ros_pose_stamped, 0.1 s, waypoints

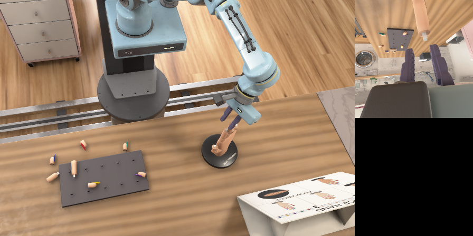R 704 172 255, 21 -40 -89, 90 44 2, 25. Base. Camera 1141 -174 1129, -46 20 -87, 23 97 10
pose: {position: {x: 0.7044, y: 0.1716, z: 0.2550}, orientation: {x: 0.518, y: 0.823, z: -0.116, w: 0.203}}
gripper: {position: 0.0248}
base: {forward: 0.0000, left: 0.0000, turn_left: 0.000}

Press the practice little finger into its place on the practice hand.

pose: {position: {x: 0.7074, y: 0.0989, z: 0.2650}, orientation: {x: 0.670, y: 0.708, z: -0.070, w: 0.214}}
gripper: {position: 0.0243}
base: {forward: 0.0000, left: -0.0007, turn_left: 0.000}
